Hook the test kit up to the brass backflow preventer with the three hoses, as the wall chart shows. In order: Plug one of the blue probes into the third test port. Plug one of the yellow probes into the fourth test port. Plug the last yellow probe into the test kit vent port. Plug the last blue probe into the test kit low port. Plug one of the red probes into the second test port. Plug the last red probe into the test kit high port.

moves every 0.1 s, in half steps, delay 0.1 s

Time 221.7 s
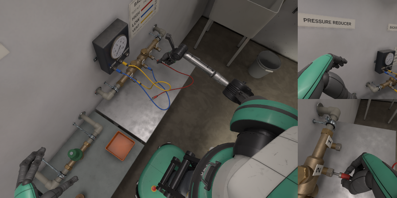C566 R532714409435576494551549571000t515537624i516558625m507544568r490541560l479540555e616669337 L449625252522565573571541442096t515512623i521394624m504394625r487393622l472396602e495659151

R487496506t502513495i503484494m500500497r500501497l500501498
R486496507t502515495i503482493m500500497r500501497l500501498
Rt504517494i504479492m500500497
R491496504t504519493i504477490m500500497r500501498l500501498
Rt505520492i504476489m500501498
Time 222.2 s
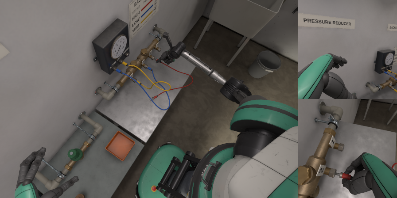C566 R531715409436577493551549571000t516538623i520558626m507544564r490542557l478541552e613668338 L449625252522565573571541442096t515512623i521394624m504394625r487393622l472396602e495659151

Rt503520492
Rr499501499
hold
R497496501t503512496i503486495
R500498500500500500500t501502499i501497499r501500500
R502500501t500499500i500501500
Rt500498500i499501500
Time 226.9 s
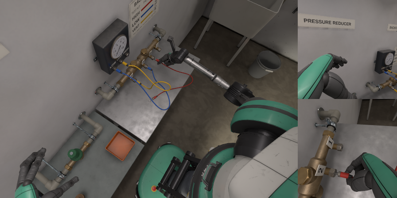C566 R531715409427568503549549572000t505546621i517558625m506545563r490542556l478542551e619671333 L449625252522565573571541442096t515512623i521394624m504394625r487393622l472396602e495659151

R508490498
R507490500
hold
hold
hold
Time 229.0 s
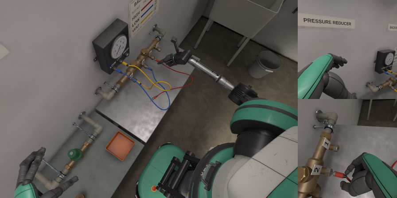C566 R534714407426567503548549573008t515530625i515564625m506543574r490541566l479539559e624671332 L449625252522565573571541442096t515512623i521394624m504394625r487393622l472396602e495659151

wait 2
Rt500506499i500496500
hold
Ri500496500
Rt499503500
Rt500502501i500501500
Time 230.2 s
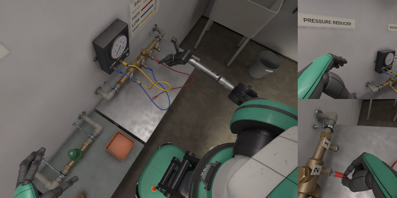C566 R535714407426567503548549573000t515539625i515562626m506543574r490541566l479539559e624671332 L449625252522565573571541442096t515512623i521394624m504394625r487393622l472396602e495659151

Rt502517493i503481494m500500497r500500497l500500497
Rt501514494i502485495
Rt501514495i502485495m500500497r500500497
Rm500500497r500500497l501501498
Rt502515495m500500497l501501498
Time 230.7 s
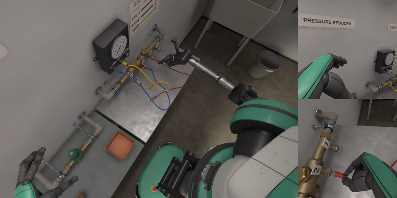C566 R535714407426567503548549573000t515540624i516559625m506543570r490540562l479539556e624671332 L449625252522565573571541442096t515512623i521394624m504394625r487393622l472396602e495659151

Rt502516494i503485494m500500497r500500497l501501498
R497500501i503484494m500500497r500500497l500500498
R493500503t502517494m500500497l500500498
R487498509t502518493i503482493m500500497r500501497l500500498
R481498511t502520492i503480492m500500497
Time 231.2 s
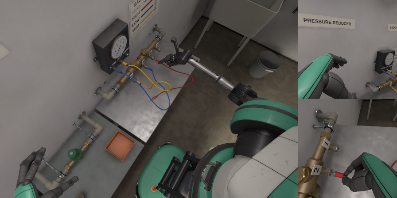C566 R534714408426568503548549573000t514541624i516559625m507544565r491541558l479540553e623671332 L449625252522565573571541442096t515512623i521394624m504394625r487393622l472396602e494659151

R474498514t504522490i504478491m500501498l500501499
R469500518t505524489i505476490m500501498r499501499l500501499
R465500521i504476490m500501499r499501499
R470498517l500501499
R485500509
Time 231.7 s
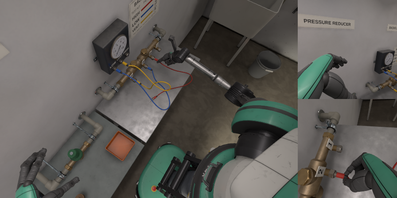C566 R532714409427568503549549572000t512540624i516559625m507545563r490542557l479541551e619671334 L450625251522565573570541442096t515512623i521394624m504394625r487393622l472396602e495659151

R492498505e508496503
R497498501
R501498498
R501498498
hold
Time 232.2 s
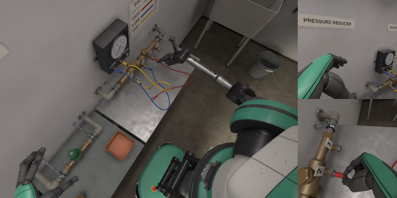C566 R532714409426568503548549572000t515541624i518558625m507545563r490542556l478542551e621671333 L449625252522565573571541442096t515512623i521394624m504394625r487393622l472396602e494659151

R498498499
hold
hold
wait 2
R501496498
hold
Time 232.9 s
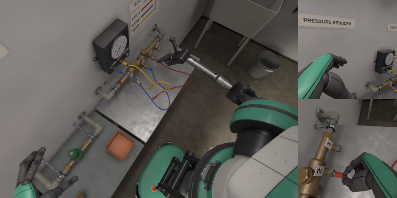C566 R532714409426567503548549573000t516541624i519559626m507545563r490542556l478542551e622671333 L449625252522565573571541442096t515512623i521394624m504394625r487393622l472396602e494659151

hold
Rt502523490r500501499
Rt501515494i500483493m500500502r500500501l500499501
R500496500t499499498i498496497m500499506r500499504l501499503
Rt499488500i498506500m500497509r500499506l501498507
Rt499487500i498508500m500499505r500499505l500499505
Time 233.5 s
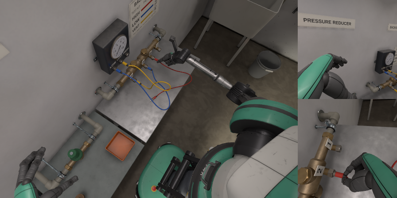C566 R532714409426567503548549573000t515539624i516559625m507544566r490542558l479541553e622671333 L449625252522565573571541442096t515512623i521394624m504394625r487393622l472396602e494659151

Rt499487501i498508501
Rt500494500i499504500m500500502r500500502l500500502
Rt500499500i500501500m500500502r500500502
R502500501i500499500r500500502
Rm499500502r500500502l500500501
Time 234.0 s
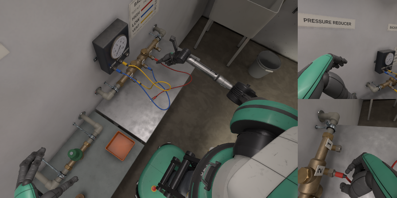C566 R533713409426567503548549573013t515527624i515567625m507543572r490541564l478540558e622671333 L449625252522565573571541442096t515512623i521394624m504394625r487393622l472396602e494659151

Rm499500502
R501498498m500501502r500499501
Rm500501501r500499501l501499501
hold
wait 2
R504492500
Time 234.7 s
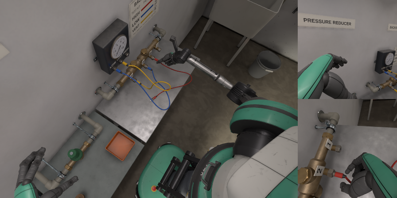C566 R533713409426567503548549573013t515527624i515566626m506543574r490540566l479539560e622670333 L449625252522565573571541442096t515512623i521394624m504394625r487393622l472396602e494659151

R512484500
R521474497500498500500
R530466493503496499500
R530458486504490498500
R529456481507482497500
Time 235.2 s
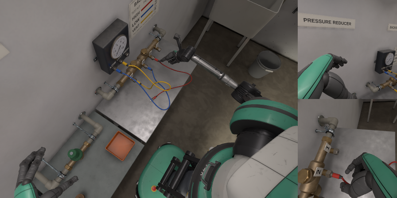C566 R539706407427568502546548575013t515527624i515566626m506543574r490540566l479539560e629668333 L449625252522565573571541442096t515512623i521394624m504394625r487393622l472396602e494659151

R523460472508474495500
R518468464510470495500
R513476461512466493500e542474494
R510484459513464494500e539476491
R509492460512464496500
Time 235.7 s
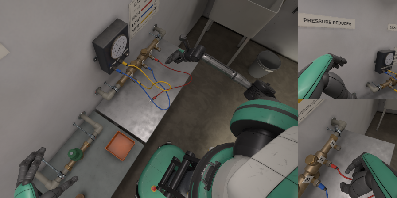C566 R543698397432572489525537589013t515527624i515566626m506543574r490540566l479539560e641661331 L449625252522565573571541442096t515512623i521394624m504394625r487393622l472396602e495659151

R509502463512466496500
R509510468513466499500
R506518468513464501500
R506524468513464501500
R505528470513464501500
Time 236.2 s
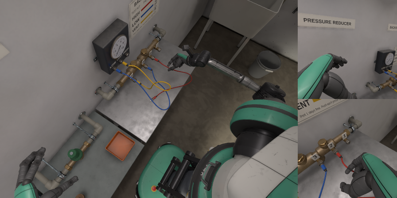C566 R546702388438575478495525597013t515527624i515566626m506543574r490540566l479539560e647660326 L449625252522565573571541442096t515512623i521394624m504394625r487393622l472396602e495659151

R501534472513464501500
R501538472513464501500e513486499
R498544473512464503500e510486504
R495548471511464505500e502488508
R491552470511464505500e494492513
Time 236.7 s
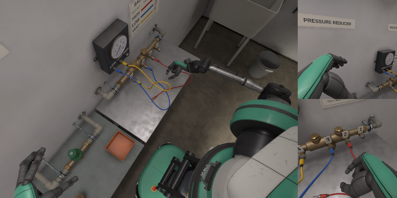C566 R545713380446578468463513592013t515527624i515566626m506543574r490540566l479539560e650657326 L449625252522565573571541442096t515512623i521394624m504394625r487393622l472396602e494659151

R487552473511464505500
R484554473510466504500
R481552474510466504500
R475550472510468504500
R471546472508474503500
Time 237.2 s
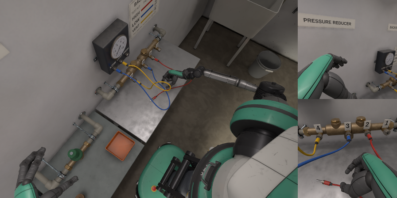C566 R541727373455579459437503577013t515527624i515566626m506543574r490540566l479539560e644661328 L449625252522565573571541442096t515512623i521394624m504394625r487393622l472396602e495659151

R467542470506480502500
R466540468507484500500
R467534470506488499500
R473528476503490499500
R480520483503494499500
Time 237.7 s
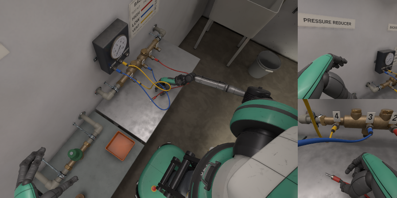C566 R532737365461581457426500567013t515527624i515566626m506543574r490540566l479539560e636669327 L449625252522565573571541442096t515512623i521394624m504394625r487393622l472396602e495659151

R486512489503496499500
hold
R498500499
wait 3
R500500500
R500502500
hold
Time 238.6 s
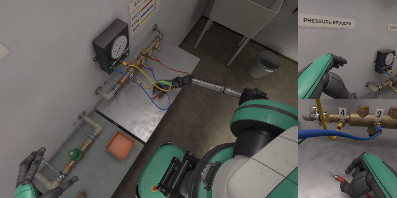C566 R530739363462582457425500566013t515527624i515566626m506543574r490540566l479539560e634670326 L449625252522565573571541442096t515512623i521394624m504394625r487393622l472396602e495659151

hold
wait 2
R499502497
R496502495501502498500
R493504493
R493502493
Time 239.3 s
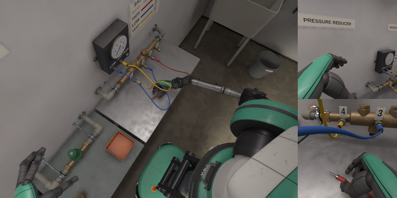C566 R529739363462582458425500567013t515527624i515566626m506543574r490540566l479539560e634671326 L449625252522565573571541442096t515512623i521394624m504394625r487393622l472396602e495659151

R493504493501502498500
R493504493
R494506494
R498508496
R498510499
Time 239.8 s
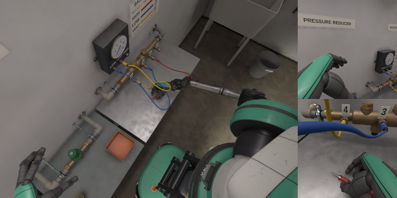C566 R528741361462583458426500567013t515527624i515566626m506543574r490540566l479539560e633672326 L449625252522565573571541442096t515512623i521394624m504394625r487393622l472396602e495659151

R500510500
R500510500
R500512500
R500512500
R502510501
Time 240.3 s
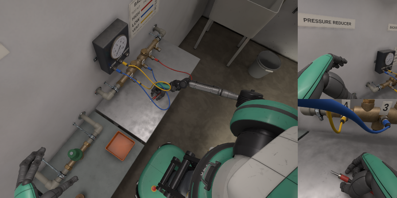C566 R528744361462583459426500567013t515527624i515566625m506543574r490540566l479539560e631673325 L449625252522565573571541442096t515512623i521394624m504394625r487393622l472396602e495659151

R501500498
R501498498
hold
hold
hold
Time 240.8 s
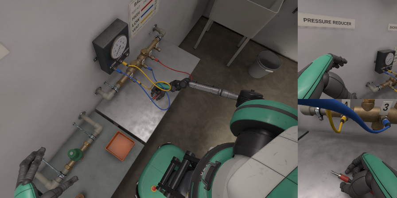C566 R528744361462583459426500567013t515527624i515566625m506543574r490540566l479539560e632673325 L449625252522565573571541442096t515512623i521394624m504394625r487393622l472396602e495659151

hold
R501504498t500503500i500496500
R500508500t500504500i500495500
Rt500504500i500495500
R504508498t500504500i501494500
Rt500504500i501493500
Rt500504500
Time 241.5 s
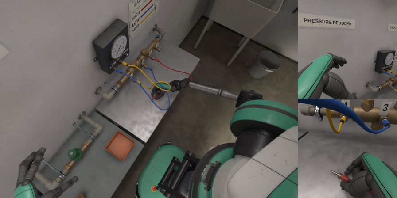C566 R528744361462583459426499567005t516532624i516560626m506543574r490540566l479539560e632673325 L449625252522565573571541442096t515512623i521394624m504394625r487393622l472396602e495659151

Rt499504500i500493499
R502508497499500497500t500503499i501493498
Rt500510496i502486495m500500498r500501498l500501498
Rt501518493i503480491m500500497r500500497l501500497
Rt501520493i503480491m500500497
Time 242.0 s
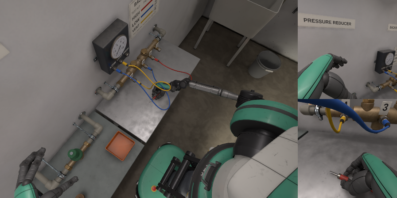C566 R528744361462583459426500568002t516533624i516556625m506544573r490541564l479539558e632673325 L449625252522565573571541442096t515512623i521394624m504394625r487393622l472396602e495659151

Rm500500497r500500497l501500497
R501506498t501518494i503483493m500500497r500500497
R503504499t501515495i503485494m500500497l500500498
R506500502t500514496i502487495m500500497r500500497l500500498
R513492506500502500500t500512496i502488496m500500497l500500498
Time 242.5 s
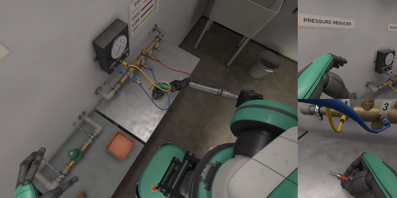C566 R528744361463583459426500567002t516533624i516556625m506544568r490540560l479539555e632673325 L449625252522565573571541442096t515512623i521394624m504394625r487393622l472396602e495659151

R520484513499504502500m500500497r500501497l500501498
R531476522499508502500t501508498i501493498m500500497l500501498
R540474526497510501500t501504499i501495498
R547474530497514498500r499502500l500501500
R549478531497518498500i501495499m500500501r500501501l500500501
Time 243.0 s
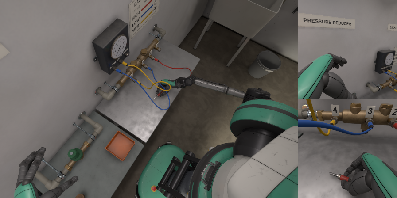C566 R537738367459582460432501573003t515533624i516557626m506544565r490541558l479540552e639667326 L449625252522565573571541442096t515512623i521394624m504394625r487393622l472396602e495659151

R546480529497520498500m500500502
R539484525497518498500
R527488517498512499500
R517492511498508499500
R508494505t502505499i500495498m500500501r500500501l501500501
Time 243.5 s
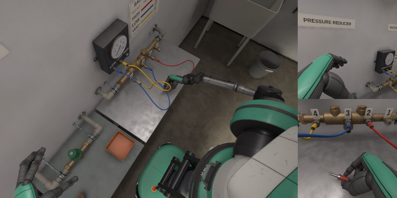C566 R546735373455582464443504582003t515533624i516557626m506544567r490542559l478540553e646662326 L449625252522565573571541442096t515512623i521394624m504394625r487393622l472396602e495659151

R503498502
hold
Ri501496499l500500501
hold
hold
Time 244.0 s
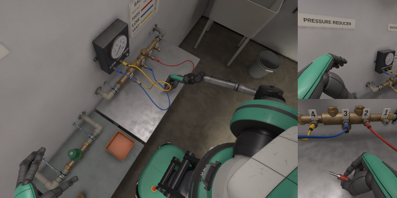C566 R546734373455582464443504582003t515533624i516558626m506544567r490542560l479540554e646661326 L449625252522565573571541442096t515512623i521394624m504394625r487393622l472396602e495659151

hold
hold
hold
hold
hold
R501492503500504500500
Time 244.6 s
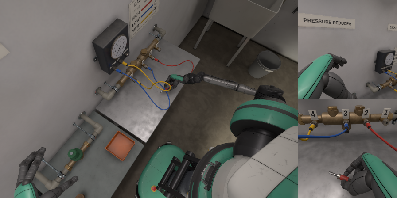C566 R546734373455582464443504582003t515533624i516558626m506544567r490542560l479540555e646661326 L449625252522565573571541442096t515512623i521394624m504394625r487393622l472396602e495659151

R503482507498510499500i500494498
R507468512495516497500
R507456514493522496500
R506444516492528495500
R505436518489532495500
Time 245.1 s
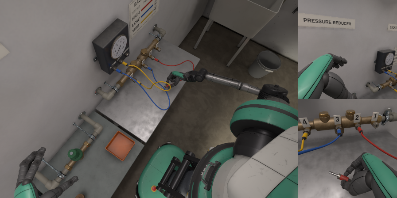C566 R548725376452582468457510590003t515533624i516557626m506544567r490542560l479540555e650659324 L449625252522565573571541442096t515512623i521394624m504394625r487393622l472396602e495659151

R501430517487534494500t502506498l500500499
R498430515487534494500t502508498i501493498m500500499r499500499
R492430512487536494500i501492497m500500498r499501498l500501498
R486432507486534496500t501509497i501491497m500500497
R479430503486534496500t502510497i502490496r500501498l500501498e480498523
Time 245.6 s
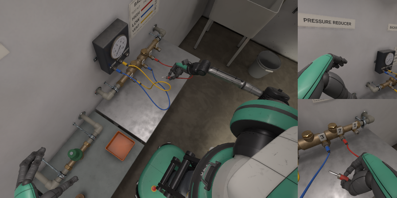C566 R547707380446580475488522597002t516533624i516557626m506544566r490542558l478541553e649661323 L449625252522565573571541442096t515512623i521394624m504394625r487393622l472396602e495659151

R473432502484534495500t502512496i502489496m500501498r500501498
R466432497483532496500t502510497i502490497m500501498
R458434495485532498500t502512497i502489497l500500499
R452436493485532498500t502511497r500500499
R445436493485532498500i501489496
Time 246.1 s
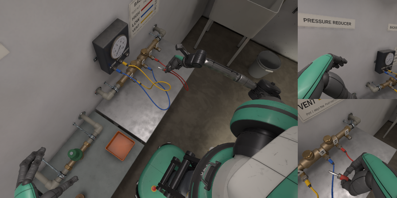C566 R537689379441578481517536592002t516534624i517557626m506545563r490543556l478542551e639659334 L449625252522565573571541442096t515512623i521394624m504394625r487393622l472396602e495659151

R439442492484530499500
R434448491486530500500
R433458493487528501500
R433466493490524501500t502509497i502490496
R437478495492518502500t502505499i501494498
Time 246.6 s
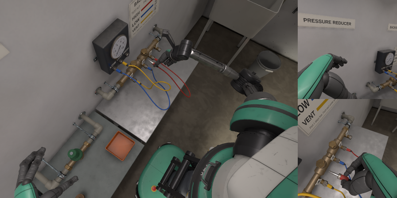C566 R520677378437576487540547579002t515534624i516557626m507545563r490543556l478542551e618659344 L449625252522565573571541442096t515512623i521394624m504394625r487393622l472396602e495659151

R442486498494512501500t502504499i501495499m500499501r500500501l501500501
R448496500494508501500m500499502r500499502l501499502
R451500499497506501500m500499503r500499503
R457502501497506501500i500495498l501499502
R464502501499506502500
